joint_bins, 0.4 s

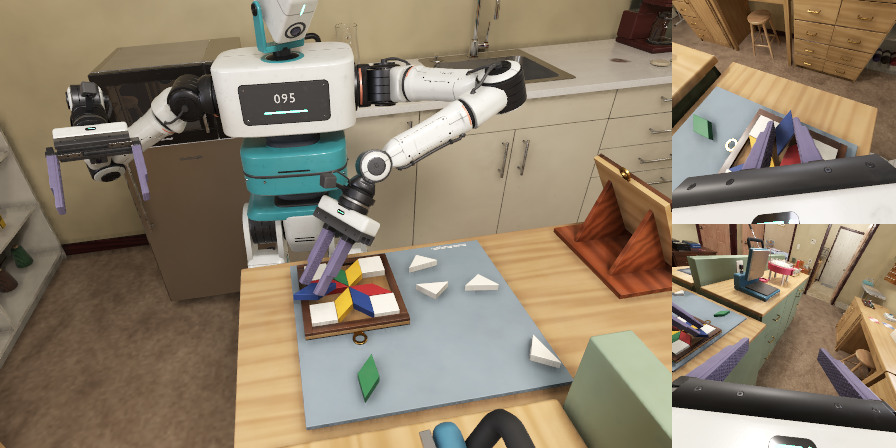R joints -7 57 46 141 -101 75 5, 433 -322 270, 84 31 -44, 40 -91 11, 128. L joints 105 43 -117 120 -116 35 41, 486 42 74, 41 -51 -75, -78 -63 0, 34. Torso joints 355. Base. Camera 1144 90 669, -82 1 -57, 5 100 -6

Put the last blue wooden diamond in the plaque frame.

128 128 128 128 128 128 128 255 125 127 126 129 118 128 137 55 128 128 128 128
